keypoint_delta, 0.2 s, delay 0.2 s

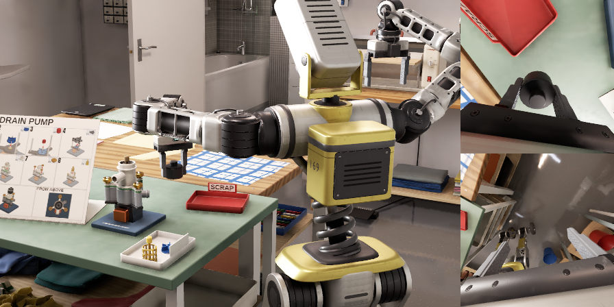R 462 345 1998, 0 100 0, 95 0 32, 110. L -171 624 1985, 0 100 -1, -91 0 -42, 53. Base. Camera 704, 0 27 96, 100 0 0

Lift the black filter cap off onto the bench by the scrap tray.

R500500500500500500500500500 L522552544508501505490501497 B500500500
